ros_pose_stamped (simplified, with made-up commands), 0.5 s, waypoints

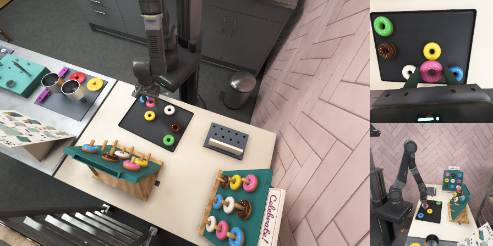R 323 116 83, 13 10 -99, 28 -96 -6, 57. Base. Camera 597 552 888, -32 -26 -91, -60 80 -1
pose: {position: {x: 0.3232, y: 0.1158, z: 0.0832}, orientation: {x: -0.987, y: -0.139, z: -0.072, w: 0.042}}
gripper: {position: 0.0572}
base: {forward: 0.0000, left: 0.0000, turn_left: 0.000}

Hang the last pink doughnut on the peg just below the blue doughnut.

pose: {position: {x: 0.4495, y: 0.1181, z: 0.1460}, orientation: {x: -0.920, y: -0.141, z: -0.350, w: 0.103}}
gripper: {position: 0.0535}
base: {forward: 0.0001, left: 0.0000, turn_left: 0.000}
